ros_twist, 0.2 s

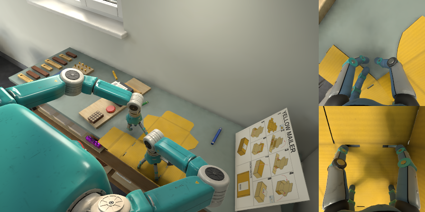R 380 -165 813, 1 0 -100, -71 70 0, 126, tips 0 -73 123, 73 0 123, 0 73 123, -73 0 123. L 493 52 834, 1 15 -99, 100 -2 1, 20, tips 0 17 123, 17 0 124, 0 -17 123, -98 0 106. Base. Camera -2 -419 1699, 59 37 -72, 56 -83 3

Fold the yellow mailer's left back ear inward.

right_twist: {linear: {x: 0.000, y: 0.000, z: 0.000}, angular: {x: 0.00, y: 0.00, z: 0.00}}
right_gripper: {position: 0.126}
right_thumb: {thumb_x: 0.000, thumb_y: 0.000, thumb_z: 0.000}
right_index: {index_x: 0.000, index_y: 0.000, index_z: 0.000}
right_middle: {middle_x: 0.000, middle_y: 0.000, middle_z: 0.000}
right_ring: {ring_x: 0.000, ring_y: 0.000, ring_z: 0.000}
left_twist: {linear: {x: -0.001, y: -0.026, z: -0.035}, angular: {x: 0.07, y: 0.00, z: 0.02}}
left_gripper: {position: 0.020}
left_thumb: {thumb_x: 0.000, thumb_y: 0.000, thumb_z: 0.000}
left_index: {index_x: 0.000, index_y: 0.000, index_z: 0.000}
left_middle: {middle_x: 0.000, middle_y: 0.000, middle_z: 0.000}
left_ring: {ring_x: 0.000, ring_y: 0.000, ring_z: 0.000}
cmd_vel: {linear: {x: 0.000, y: 0.000}, angular: {z: 0.00}}
